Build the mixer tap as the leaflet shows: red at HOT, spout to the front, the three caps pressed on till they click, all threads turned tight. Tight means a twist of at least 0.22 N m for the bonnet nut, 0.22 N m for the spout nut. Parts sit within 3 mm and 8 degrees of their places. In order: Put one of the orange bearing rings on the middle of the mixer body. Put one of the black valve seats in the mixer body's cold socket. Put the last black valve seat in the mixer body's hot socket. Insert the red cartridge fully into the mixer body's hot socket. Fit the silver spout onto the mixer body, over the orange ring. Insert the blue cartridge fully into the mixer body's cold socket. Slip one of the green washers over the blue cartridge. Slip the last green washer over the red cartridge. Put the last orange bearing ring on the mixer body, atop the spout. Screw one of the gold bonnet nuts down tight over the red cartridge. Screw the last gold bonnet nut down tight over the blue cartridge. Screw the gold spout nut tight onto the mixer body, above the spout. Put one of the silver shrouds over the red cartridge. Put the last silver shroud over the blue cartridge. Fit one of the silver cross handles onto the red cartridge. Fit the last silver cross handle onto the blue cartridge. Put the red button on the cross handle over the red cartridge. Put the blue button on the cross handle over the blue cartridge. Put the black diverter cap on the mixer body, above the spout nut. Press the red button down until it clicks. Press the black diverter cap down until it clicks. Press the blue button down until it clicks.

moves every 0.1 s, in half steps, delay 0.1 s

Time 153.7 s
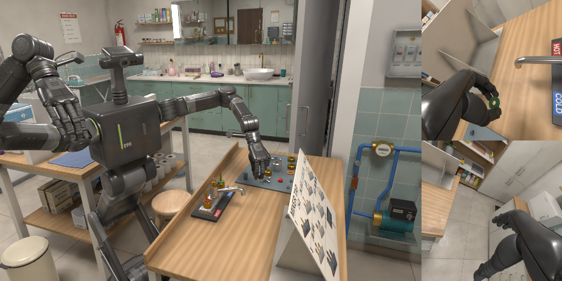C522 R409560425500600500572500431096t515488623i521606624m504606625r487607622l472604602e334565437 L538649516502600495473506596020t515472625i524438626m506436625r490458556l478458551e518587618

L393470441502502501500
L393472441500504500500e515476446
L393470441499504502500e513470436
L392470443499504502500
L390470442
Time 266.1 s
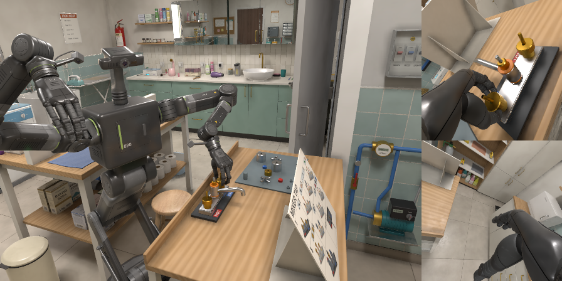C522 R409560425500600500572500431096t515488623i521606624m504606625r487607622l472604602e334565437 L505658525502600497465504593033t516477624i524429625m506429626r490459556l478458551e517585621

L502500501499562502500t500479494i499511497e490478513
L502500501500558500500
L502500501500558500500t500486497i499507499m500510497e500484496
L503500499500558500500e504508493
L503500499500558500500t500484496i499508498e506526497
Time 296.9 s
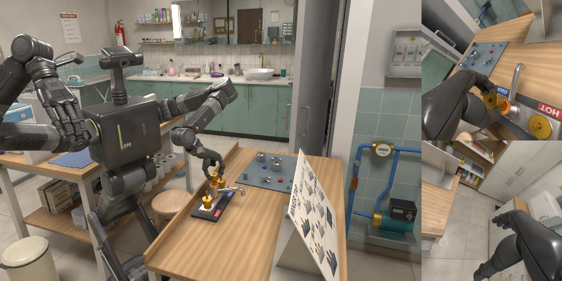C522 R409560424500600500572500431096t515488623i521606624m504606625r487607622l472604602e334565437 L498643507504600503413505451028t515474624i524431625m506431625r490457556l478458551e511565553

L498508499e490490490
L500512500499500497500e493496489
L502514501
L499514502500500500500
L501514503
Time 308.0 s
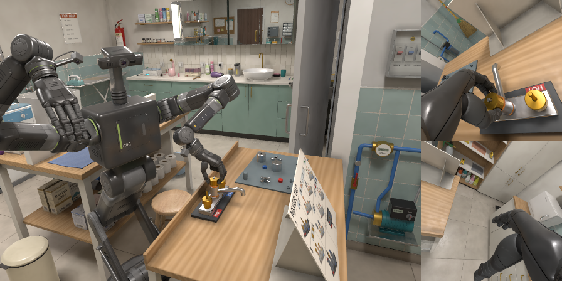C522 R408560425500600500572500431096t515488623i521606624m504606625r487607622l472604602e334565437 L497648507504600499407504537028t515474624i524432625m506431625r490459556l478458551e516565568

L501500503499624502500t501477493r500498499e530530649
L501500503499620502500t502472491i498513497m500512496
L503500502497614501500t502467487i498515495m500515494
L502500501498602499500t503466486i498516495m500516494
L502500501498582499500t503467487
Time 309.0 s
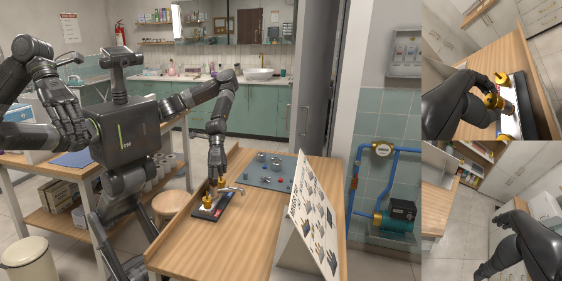C522 R409560425500600500572500431096t515488623i521606624m504606625r487607622l472604602e334565437 L498648508500600496510504599027t515473624i524432625m506431625r490457556l478458551e518564600

L501500498498550499500t502474491m500512496e517556514
L501500498497550501500i498512497e521574516
L503498499500550500500e519578506
L501500498500560500500m500511496e518578497
L501500498500580500500i498513496e519584474
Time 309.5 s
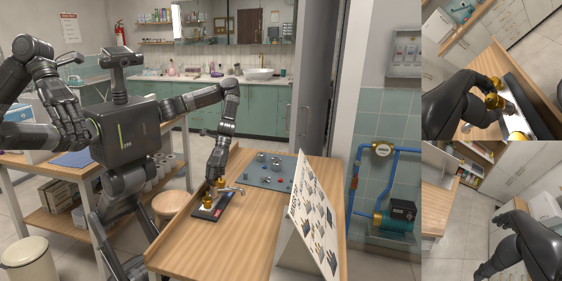C522 R409560425500600500572500431096t515488623i521606624m504606625r487607622l472604602e334565437 L498648507498600496554504584027t516474624i524432625m506431625r490457556l478458551e522579602

L501500498500602500500t501472490m500512496
L501500498500616500500
L501500498500622500500t501471490i498514496m500513496e507524391
L499498497502624501500t501471489
L499498497502624501500e491506375
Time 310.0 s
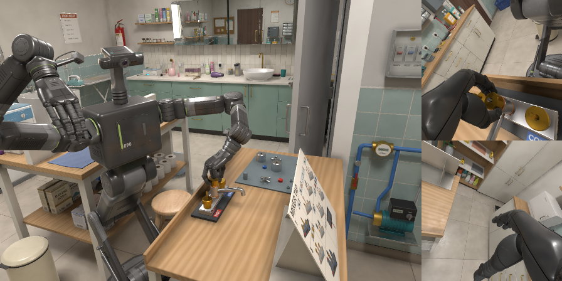C522 R409560425500600500572500431096t515488623i521606624m504606625r487607622l472604602e334565437 L498648507496600499600504507027t516474624i524432625m506431625r490457556l478458551e524589584

L498500499502624501500t501472490e482500374
L498500499500622500500e475490382
L498498499501624498500
L497500501501624498500e467480405
L496500500502624497500t500473490m499512495e463456416
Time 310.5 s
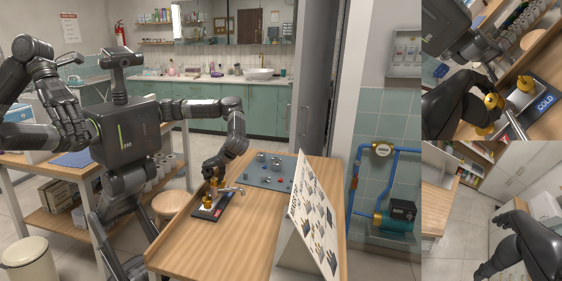C522 R409560424500600500572500431096t515488623i521606624m504606625r487607622l472604602e334565437 L498648507496600502568505427027t516474624i524432625m506431625r490457556l478458551e519588559

L497498501501618498500e461438432
L497498501501602498500
L499498502501578498500t500472490m500513496
L499498502501546498500t500471489i498515495m501513495
hold
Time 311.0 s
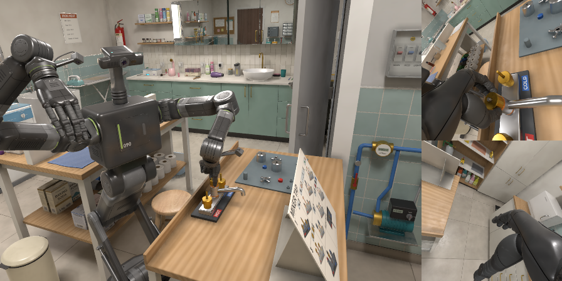C522 R409560424500600500572500431096t515488623i521606624m504606625r487607622l472604602e333565437 L498648507499600505503505400027t516473624i524431625m506431625r490457556l478458551e514580549

hold
hold
Lt500480494i498510498m500510497
L498496503t500495499i500502499m500502499
Lt500501500i500499500m500499500
Lt500501500i500499500m500499500
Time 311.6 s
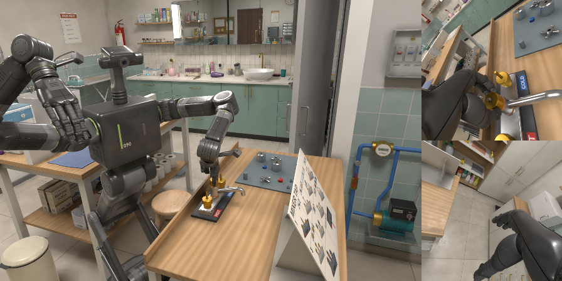C522 R409560424500600500572500431096t515488623i521606624m504606625r487607622l472604602e333565437 L498648507499600505500505400030t516475624i525430625m506429625r490457556l478458551e513580549

Lt500502500i499498500m500498500
L501498503500496500500t500502500i500498500m500498500
L501498503500474500500t500508500i500493500m500494500r500501502l500501501e501498503
L502498504500446500500i500493500r500504503l501502505
L502498504499414497500i499496500r500501505l500501503
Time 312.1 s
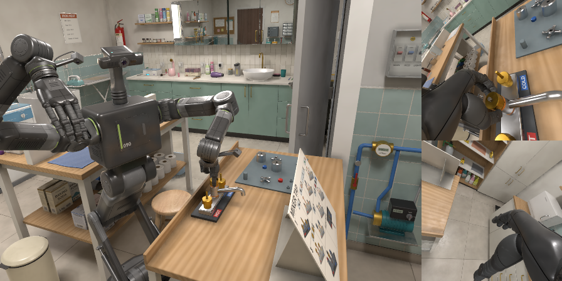C522 R408560424500600500572500431096t515488623i521606624m504606625r487607622l472604602e334565437 L498648507499600505510505401040t515480624i525425625m507425625r490458557l478459552e514580550

L502500504500392500500i499500500r500501503l501501506e523514541
L502500504500380500500r499499505
L502498504500380500500l501501504e529504574
L501498505500378500500r500499503
L501496505498378499500r500500502e528496604
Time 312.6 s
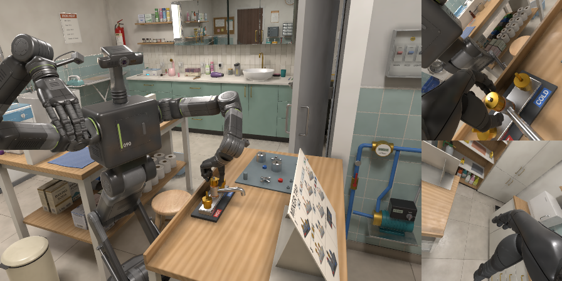C522 R409560424500600500572500431096t515488623i521606624m504606625r487607622l472604602e334565437 L498648507497600503583505445046t515484624i524423625m507423625r490459564l479460559e520582564

L500496504498378499500
L500498504498378499500e515486619
L499498506497380501500r500501501
L500498504497380501500e498476616
L498496503497386501500
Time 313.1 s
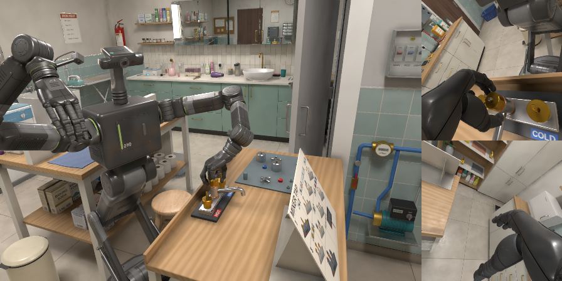C522 R409560424500600500572500431096t515488623i521606624m504606625r487607622l472604602e334565437 L498648507496600499588504548046t515484624i524423625m507423625r490460566l479461559e523580590

L498498503498394499500e483448571
L496498502498412499500
L497496501498434499500
L498498499499452502500
L498498499500460500500
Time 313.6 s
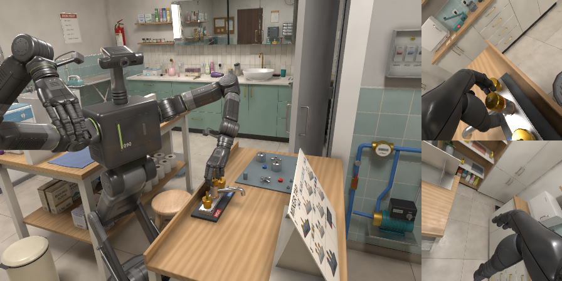C522 R408560425500600500572500431096t515488623i521606624m504606625r487607622l472604602e334565437 L498648507499600496539504592046t515484624i524423625m507423625r490460566l479461559e519568600

L499500502500462500500e477438480
L498498503500462500500e482456487
L498500503500460500500e494488499
L499498502500458500500e506516513
L500498500500454500500e518546522
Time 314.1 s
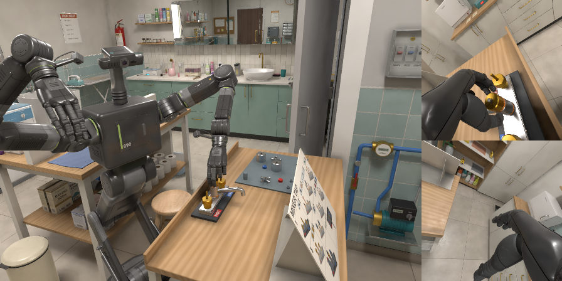C522 R408560424500600500572500431096t515488623i521606624m504606625r487607622l472604602e334565437 L497648507500600496509504599046t515484624i524423625m507423625r490460566l479461559e516560598

L502498501500452500500e520560521
L503498499500452500500e522564515
L503498499498448499500e517556498
L500498500500426500500e520554472
L500500500500402500500
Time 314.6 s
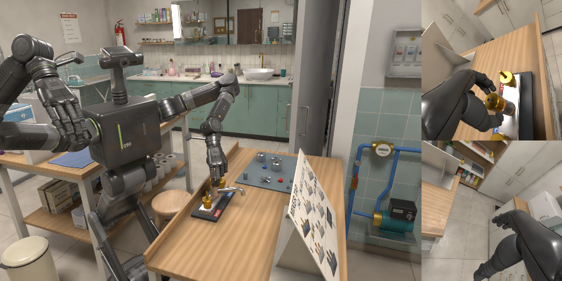C522 R409560425500600500572500431096t515488623i521606624m504606625r487607622l472604602e334565437 L498648507502600497467504594046t515484624i524423625m507423625r490460566l479461559e521574600

L498498499498384499500e511506389
L499500497498380499500
L498500499501378498500e482484347
L498498499503378499500e474486356
L500498500503378499500e466492370
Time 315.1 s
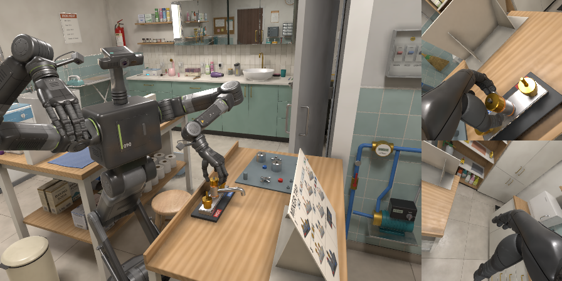C522 R409560424500600500572500431096t515488623i521606624m504606625r487607622l472604602e334565437 L498648507504600498407505537046t515484624i524423625m507423625r490460566l479461559e520574571

L499500502503380499500e461482390
L499500502503394499500e455466410
L499498502501416498500e459460435
L501496503500448500500
Le487486486
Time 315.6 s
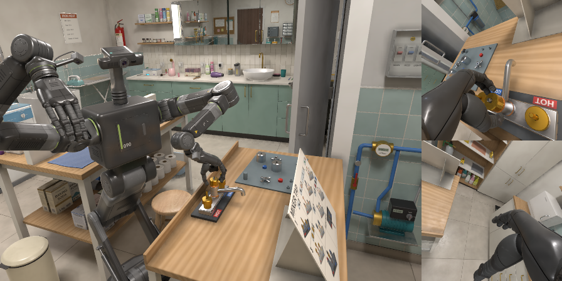C522 R408560424500600500572500431096t515488623i521606624m504606625r487607622l472604602e334565437 L497648507505600502412505453046t515484624i524423625m507423625r490460566l479461559e512569552

hold
L501500503
hold
Lt500495500i500505500m500506500
L499500502t500489500i500511500m500511500
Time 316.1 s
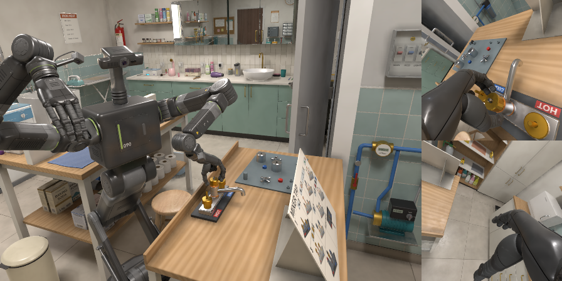C522 R409560424500600500572500431096t515488623i521606624m504606625r487607622l472604602e334565437 L498648507504600503413505451046t515484624i524423625m507423625r490460566l479461559e511568552

L499502502t499495500i500505500m500505500
Lt500487498i499505499m500505498r500500499l500500499
Lt502473491i498512496m499513494r500500497l500500498
Lt505457480i498522493m499521491l500500497
L501498503t506456477i498523492m499522490r500500497
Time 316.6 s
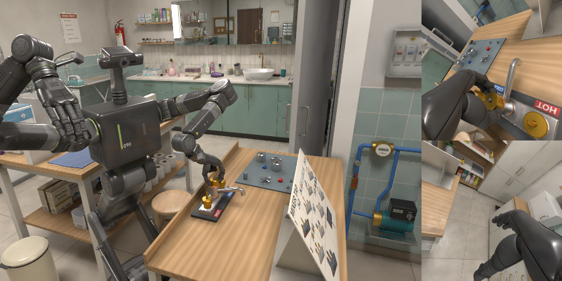C522 R409560424500600500572500431096t515488623i521606624m504606625r487607622l472604602e334565437 L497648507504600503413505451028t515473623i523431625m506430624r490460564l479461558e511568551

Lt506455476i497525491m499525489r500500497l501499498
Lt506456477i496525491l501499498
Lt505458479i496524492m500523490r500500497l501499498
L501498503500514500500t505463483i497521493m501520492l500500498
L501498503500540500500t504467486i497517495m501516494r500499497l500500498
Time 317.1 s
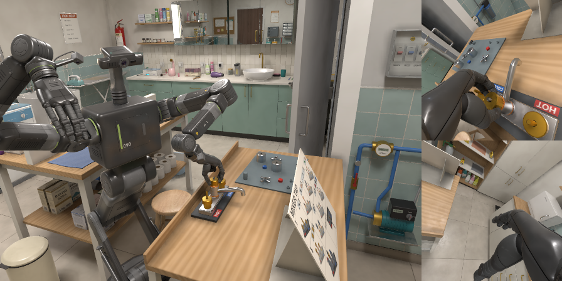C522 R409560424500600500572500431096t515488623i521606624m504606625r487607622l472604602e334565437 L497648507504600503413505451026t515473624i524432625m506431624r490460560l479460554e511568552

L501498503498572499500t503471489i497515496m500514495l500500498
L502498504498598499500t502475492i498513497m500513496r500499498l500499498e518480561
L502500504500612500500t502478493i498513497m500511496r500499498
L502500504500620500500t502479494i499511497l500499499e527486605
L501500503500622500500t501481494i498509497m500509497r500499499
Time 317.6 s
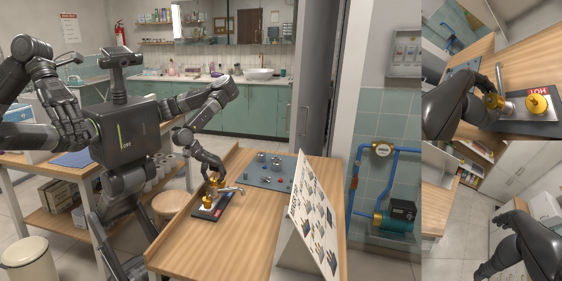C522 R408560424500600500572500431096t515488623i521606624m504606625r487607622l472604602e334565437 L497648507505600500402505517028t515474624i524432625m506431625r490459557l478459551e516565568

L501500503500622500500t501479494i499510497r499498499e532528645
L501500503500620500500t502474491i498513496m500512496
L502500501498616499500t503467487i498516495m500516494
L502500501498604499500t504465486i497517495m500517494e494502591
L502500501499582502500t504465485i497518494m500517493
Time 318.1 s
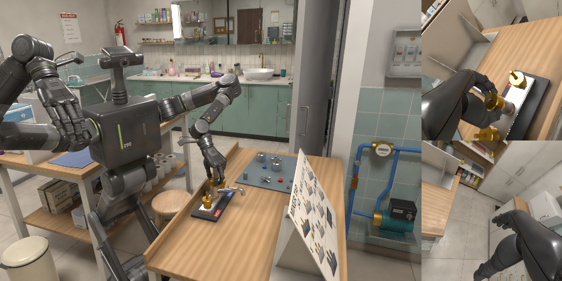C522 R409560425500600500572500431096t515488623i521606624m504606625r487607622l472604602e334565437 L498648507502600496458504591027t515474624i524432625m506432625r490457556l478458551e520569597

L500498500499560502500
L500500500499550502500t503467487i498518495m500516494
L500500500500548500500t502468488i498517495m500515494
L500500500500546500500t502471489i498515496m500514495e486458480
L501500498500544500500t502473491i497514496m500513496e497488489
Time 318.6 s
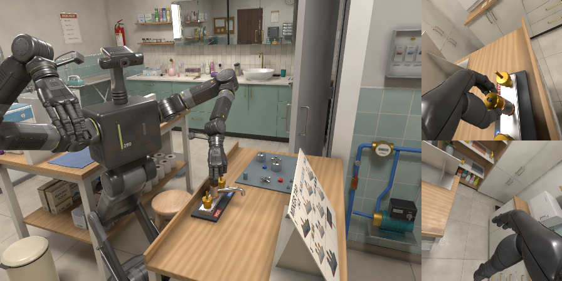C522 R409560425500600500572500431096t515488623i521606624m504606625r487607622l472604602e334565437 L498648507500600496505504600027t515474624i524432625m506431625r490457556l478458551e517561599

L501500498498542499500t502476492i498512496m500511496
L501500498498542499500t502477493i498511497e523570525
L500500500500542500500t501478493i498510497m500509497e524580523
L500498500500542500500e521578516
L500500500500546500500t501475492i498512497m500510497e518572505
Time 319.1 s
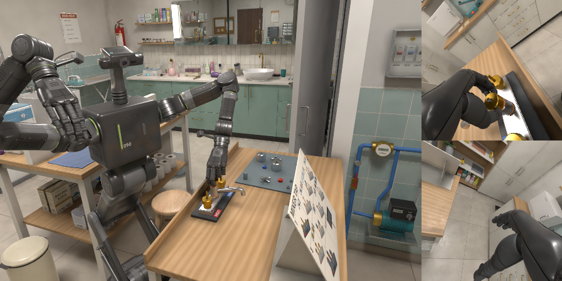C522 R409560425500600500572500431096t515488623i521606624m504606625r487607622l472604602e334565437 L498648507498600496541504591028t516474624i524432625m506432625r490457556l478458551e520573602

L501500498500568500500t502471490i498514496m500512495e520584486
L501500498502592501500t502469489i498515496m500513495e521582455
L501500498502612501500
L501500498499620502500t501470489
L499500497499624502500e501518381
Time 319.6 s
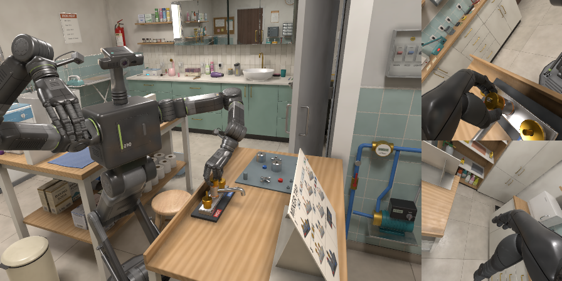C522 R409560425500600500572500431096t515488623i521606624m504606625r487607622l472604602e334565437 L498648507496600498591504542027t516474624i524432625m506432625r490457556l478458551e524589590

L498500499500624500500t501472490i498514496
L498498499501624498500
L498500499501624498500t501473491m499512496e476490380
L498500499503624499500
L498500499501624498500e467480401
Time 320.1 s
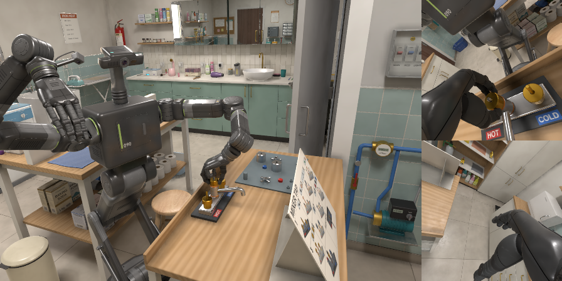C522 R409560424500600500572500431096t515488623i521606624m504606625r487607622l472604602e334565437 L498649507495600501590505456027t516474624i524432625m506432625r490457556l478458551e521589564

L497500501501624498500e464468413
L497498501501622498500t500474491i498513496m501511496e461444427
L497498501502608497500e466448446
L499500502501588498500
L499500502501556498500
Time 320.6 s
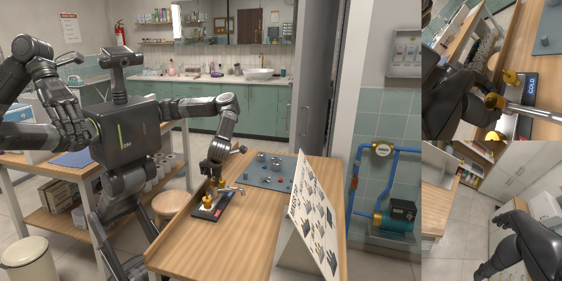C522 R409560424500600500572500431096t515488623i521606624m504606625r487607622l472604602e334565437 L498649507499600505512505401027t516473624i525431625m507431625r490457556l478458551e514580550

hold
hold
hold
Li497514496m499513496
L501498503t500485496i498508498m500507498
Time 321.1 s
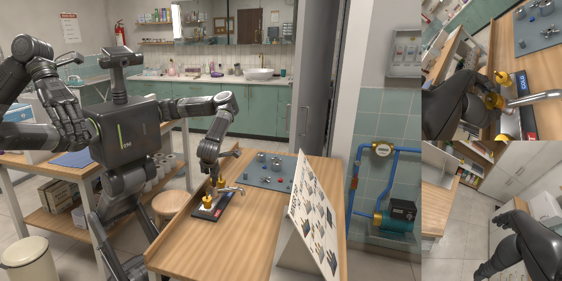C522 R409560424500600500572500431096t515488623i521606624m504606625r487607622l472604602e334565437 L498649507500600505500505400028t515474624i524431625m506431626r490457556l478458551e513580549

Lt500499500i500501500m500501500
Lt500501500i500499500m500499500
Lt500501500i500499500m500499500
L501498503t500502500i500498500m500498500
Lt500502500i500498500m500498500
L501498503500488500500t500508500i500492500m500492500r500501502l500501501
L501498503500464500500i499494500m500494500r500502506l500501503e504500509
L501498503500432500500i499497500m500497500r500501504
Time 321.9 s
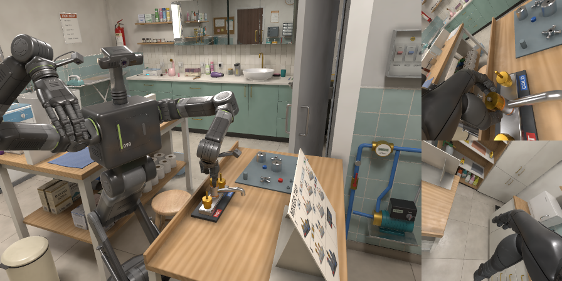C522 R409560424500600500572500431096t515488623i521606624m504606625r487607622l472604602e334565437 L498649507499600505514505401045t515482624i524422626m506422626r490459559l478459553e514580549

L502498504498404499500r501503504l501502506e517506531
L502498504500388500500r501502504l501501503
L502498504500380500500l500500503e530510565
L501498505500378500500r500500502l500500502
L501498505498378499500r500500502e531500596
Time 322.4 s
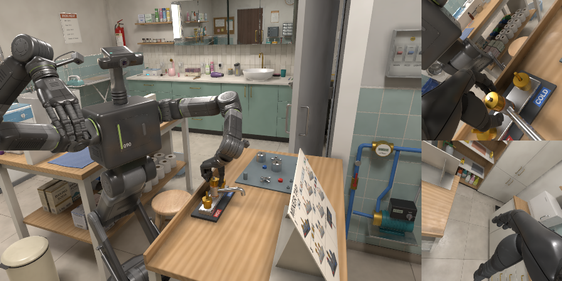C522 R409560424500600500572500431096t515488623i521606624m504606625r487607622l472604602e334565437 L498648507496600503587505452046t515484624i524423626m506423626r491461564l478461558e519582561

L500498504498378499500r499499502l501501502
L500498504497380501500e520488615
L500496504497378501500
L499498506497378501500e504480615
L497498505498384499500
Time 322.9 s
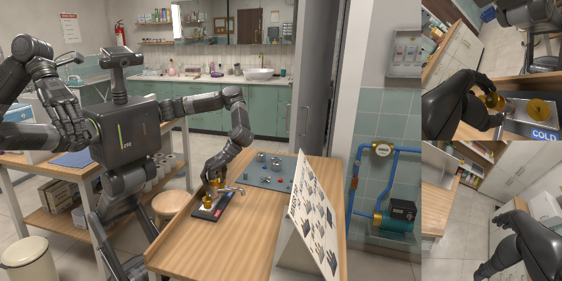C522 R409560424500600500572500431096t515488623i521606624m504606625r487607622l472604602e334565437 L498649507496600499589504546046t515484624i524423626m506423626r490460566l479461560e523580587

L498498503498392499500e491482592
L498498503498400499500
L497498501499420502500
L497496501499440502500
L498498499499456502500e486448501
